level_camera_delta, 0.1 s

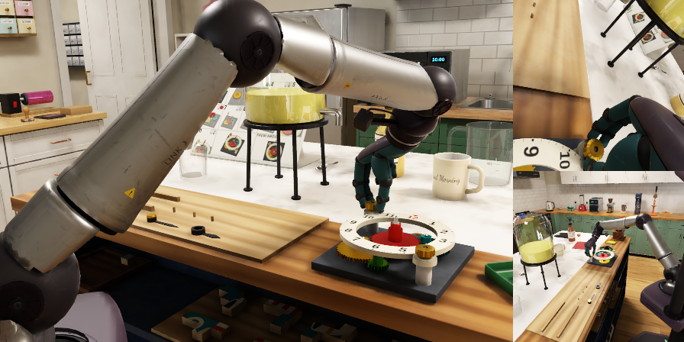R 203 288 863, 0 100 -1, -39 1 92, 18, tips 15 29 124, 24 63 126, 6 62 125, -10 40 60, -21 40 54. Base. Camera 359, -1 25 97, 100 3 0

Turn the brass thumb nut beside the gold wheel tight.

R500500500501563500485t502516496i499492498m500495498r500501498l500500498 B500500500
